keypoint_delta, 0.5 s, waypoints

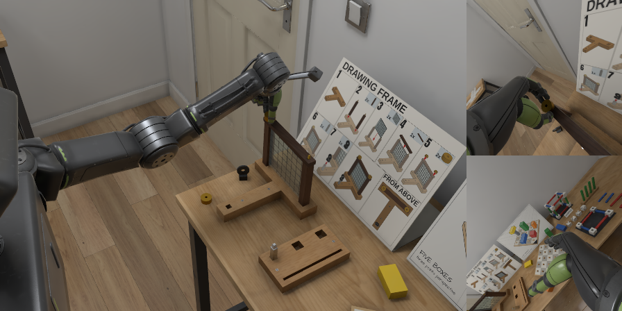R 168 703 342, 17 37 91, 92 27 -28, 96, tips 15 -12 123, 21 106 124, 4 106 125, -13 107 122, -28 104 102. L 86 853 1085, 1 100 -1, 7 -1 -100, 26, tips 15 -26 124, 24 -67 126, 7 -67 126, -10 -40 66, -22 -39 59. Base. Camera 1052, -1 68 74, 100 1 0

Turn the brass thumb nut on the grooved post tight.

R499500500500499500500499500 L501500499480499523513499480t501485496i499507498m499508497r500500495l501500496 B500500500
